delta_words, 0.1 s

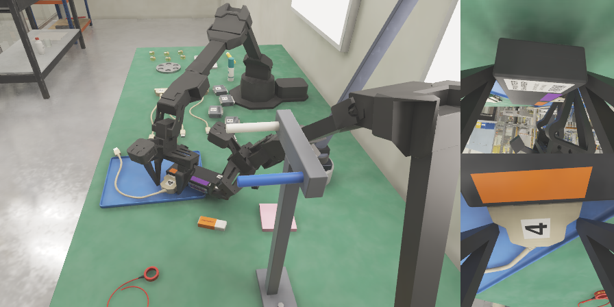R -144 531 565, -9 96 -25, 86 -5 -50, 66. L -21 518 565, -58 75 31, -43 4 -90, 66. Camera 552, 1 60 80, 100 -2 0

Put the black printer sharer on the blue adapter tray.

R right 0 close 1 L right 0 tipaway 0 close 1
